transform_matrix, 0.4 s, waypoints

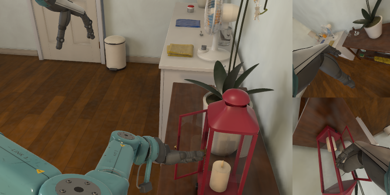R 500 -505 199, 68 -73 0, 52 48 -71, 0, tips 13 38 123, 23 48 123, 10 55 126. L 468 -72 421, 0 0 -100, -100 0 0, 96, tips 15 12 123, 21 -106 124, 4 -106 125. Camera -4 -759 713, 64 56 -52, 65 -76 0
right matrix: -0.516 0.516 0.684 0.500 -0.485 0.482 -0.730 -0.505 -0.706 -0.708 0.002 0.199; gripper: 0.000; thumb: 0.013 0.038 0.123; index: 0.023 0.048 0.123; middle: 0.010 0.055 0.126
left matrix: 0.001 -1.000 -0.001 0.468 -1.000 -0.001 0.000 -0.072 0.000 0.001 -1.000 0.421; gripper: 0.096; thumb: 0.015 0.012 0.123; index: 0.021 -0.106 0.124; middle: 0.004 -0.106 0.125

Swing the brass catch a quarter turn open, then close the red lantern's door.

right matrix: -0.123 0.719 0.684 0.501 -0.118 0.674 -0.729 -0.505 -0.985 -0.170 0.002 0.196; thumb: 0.017 0.053 0.117; index: 0.022 0.047 0.123; middle: 0.006 0.040 0.119
left matrix: 0.001 -1.000 -0.001 0.467 -1.000 -0.001 0.000 -0.072 0.000 0.001 -1.000 0.421
